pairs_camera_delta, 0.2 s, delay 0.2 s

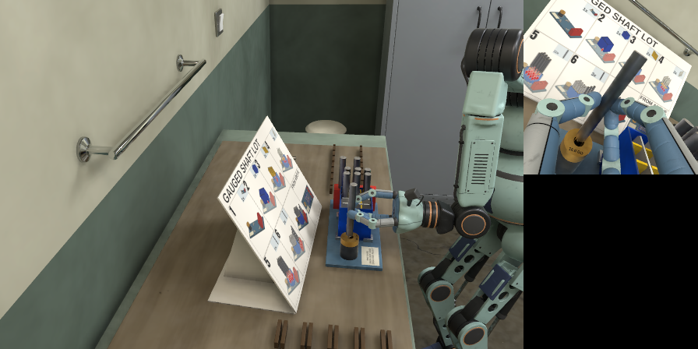R 208 78 1118, -99 -7 15, 16 -50 85, 7, tips 0 -21 146, 3 5 145, -7 5 144. Base. Camera 750, -3 -88 -47

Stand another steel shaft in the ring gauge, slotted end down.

position x=+6 y=+7 z=+3 rotation rx=+1.1 ry=-2.4 rz=+4.4 grip=+9 thumb thumb_x=+0 thumb_y=+24 thumb_z=-14 index index_x=-25 index_y=-17 index_z=-24 middle middle_x=+24 middle_y=-15 middle_z=-20 | base forward=+0 left=+0 turn_left=+0.0
